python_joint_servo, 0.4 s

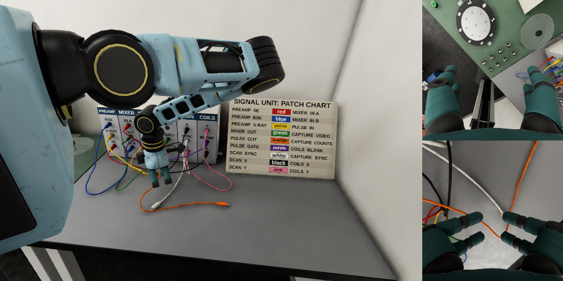R joints -14 91 -25 134 60 -63 -122, 283 -328 70, 1 -2 -100, -99 10 -1, 26, tips 19 -21 110, 19 21 110, -19 21 109, -19 -21 109. L joints 125 16 -124 69 -50 84 -32, 547 106 361, 0 0 -100, 29 -96 0, 112, tips 19 66 131, 19 -66 131, -19 -66 131, -19 66 131. Torso joints 768. Base. Camera -256 -198 520, 76 -44 -48, -49 -87 3
right.servo_j([-0.239, 1.592, -0.438, 2.338, 1.048, -1.098, -2.138])
right.gripper.move(0.026)
right.move_thumb(0.019, -0.021, 0.110)
right.move_index(0.019, 0.021, 0.110)
right.move_middle(-0.019, 0.021, 0.109)
right.move_ring(-0.019, -0.021, 0.109)
left.servo_j([2.183, 0.279, -2.166, 1.209, -0.878, 1.460, -0.565])
left.gripper.move(0.112)
left.move_thumb(0.019, 0.066, 0.131)
left.move_index(0.019, -0.066, 0.131)
left.move_middle(-0.019, -0.066, 0.131)
left.move_ring(-0.019, 0.066, 0.131)
torso.move(0.768)
base.move(0.000, 0.000, 0.000)

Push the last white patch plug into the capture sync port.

right.servo_j([-0.276, 1.455, -0.516, 2.282, 0.879, -1.105, -2.698])
right.move_ring(-0.019, -0.021, 0.110)
